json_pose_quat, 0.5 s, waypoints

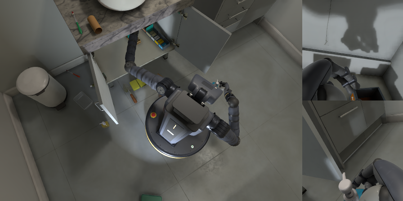R 425 -43 348, -3 82 -57, 100 3 0, 10, tips 15 29 124, 15 63 125, 6 45 63, -10 43 56, -22 42 51. L 481 813 357, 78 -10 -62, -13 -99 0, 16, tips 15 -32 125, 23 -63 126, 7 -62 125, -10 -40 66, -22 -39 60. Base. Camera -375 -5 1621, 26 20 -94, 64 -76 1
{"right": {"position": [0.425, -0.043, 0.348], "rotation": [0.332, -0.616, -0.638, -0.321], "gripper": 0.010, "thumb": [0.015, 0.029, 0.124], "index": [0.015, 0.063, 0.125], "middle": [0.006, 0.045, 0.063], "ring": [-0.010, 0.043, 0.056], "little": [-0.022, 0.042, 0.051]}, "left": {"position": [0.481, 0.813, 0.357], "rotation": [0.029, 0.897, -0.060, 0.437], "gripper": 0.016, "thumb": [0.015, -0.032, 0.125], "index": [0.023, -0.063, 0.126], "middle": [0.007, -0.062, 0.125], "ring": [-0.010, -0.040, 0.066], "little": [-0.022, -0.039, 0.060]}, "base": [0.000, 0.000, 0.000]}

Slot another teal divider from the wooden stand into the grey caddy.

{"right": {"position": [0.425, -0.043, 0.349], "gripper": 0.000, "thumb": [0.017, 0.041, 0.121], "index": [0.017, 0.050, 0.122], "ring": [-0.011, 0.043, 0.057], "little": [-0.021, 0.042, 0.051]}, "left": {"position": [0.366, 0.824, 0.363], "rotation": [0.039, 0.885, -0.103, 0.453], "index": [0.023, -0.062, 0.126], "ring": [-0.010, -0.040, 0.065], "little": [-0.021, -0.039, 0.060]}}
